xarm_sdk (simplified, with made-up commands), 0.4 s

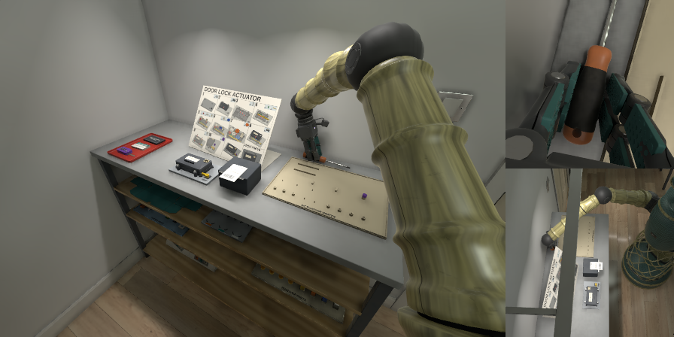R 886 -425 28, -24 -29 -93, -77 63 0, 32. Base. Camera 138 -16 490, 82 -14 -55, -17 -98 0
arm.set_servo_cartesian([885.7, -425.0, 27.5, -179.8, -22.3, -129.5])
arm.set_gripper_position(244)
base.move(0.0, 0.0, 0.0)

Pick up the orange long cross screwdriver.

arm.set_servo_cartesian([881.5, -426.8, 42.8, -179.8, -22.3, -129.5])
arm.set_gripper_position(2)
base.move(-0.1, 0.0, 0.0)
